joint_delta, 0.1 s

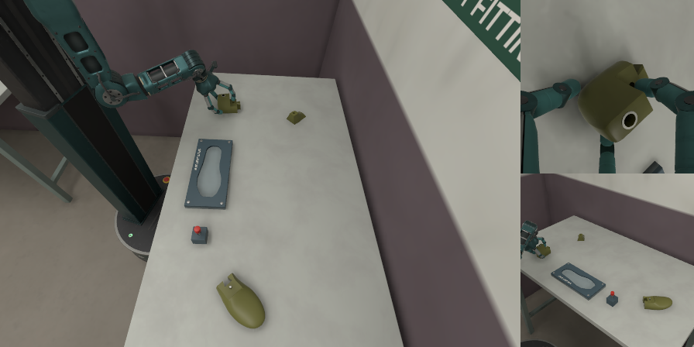R joints -48 -3 104 28 -80 73, 320 299 37, 46 22 -86, 76 -60 26, 69, tips 0 -43 153, 38 22 152, -37 21 153. Torso joints 811. Base. Camera 692 -454 724, -14 55 -82, 95 31 4

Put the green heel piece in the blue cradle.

R501498491502509494493t500503499i497498499m504498499
